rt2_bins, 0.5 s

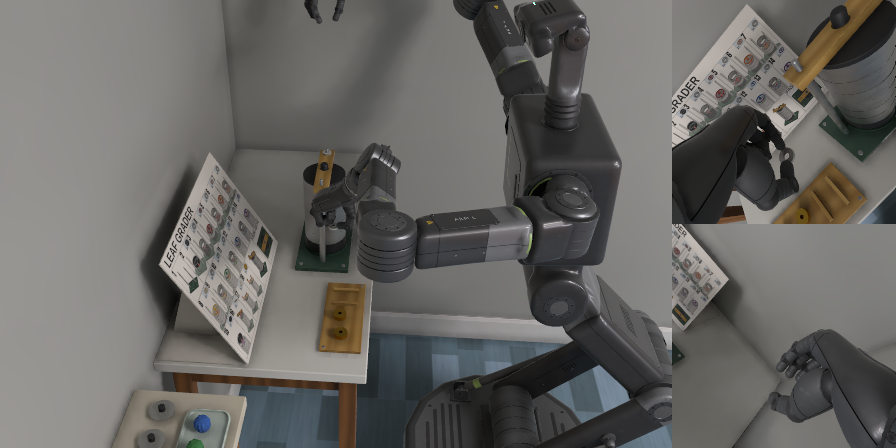R 508 -497 484, 0 0 -100, 95 30 0, 27, tips 15 26 124, 21 68 126, 4 68 125, -12 68 121, -28 70 109. L 456 -14 181, 0 0 -100, -96 28 0, 7, tips 18 -31 107, 18 -61 108, 7 -44 65, -9 -41 58, -21 -40 52. Base. Camera 343 1272 1132, 7 -81 -59, -100 -8 0

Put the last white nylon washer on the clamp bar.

0 128 128 128 128 128 128 181 128 128 128 128 128 128 128 128 128 128 128 128 128 128 128 150 71 181 128 128 127 255 128 128 128 128 128 128 128 127 128 127 127 127 128 128 128 128 128 128
